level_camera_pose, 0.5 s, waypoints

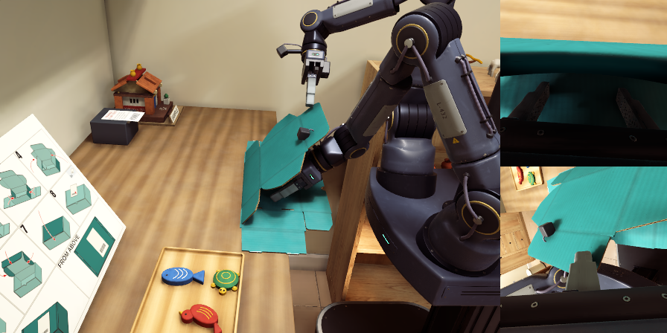R 176 351 992, -6 74 -67, 6 67 74, 0. L 97 545 875, -75 66 6, 8 0 100, 88. Base. Camera 1393, 3 49 87, 100 -5 0
R544588498494574433506567574000 L524636469425566506508500600088 B500500500

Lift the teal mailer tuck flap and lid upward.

R539585498493574433505567574000 L524638469426567506508500600088
